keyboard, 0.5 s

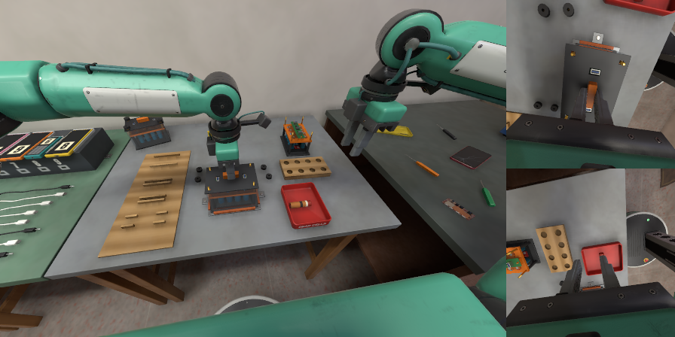R 240 252 332, 0 100 0, 15 0 -99, 31. L -61 337 323, 0 100 0, 14 0 -99, 13. Base. Head -8 45. Camera 456, 0 71 71, 100 0 0

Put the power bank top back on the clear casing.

L> f1 z17
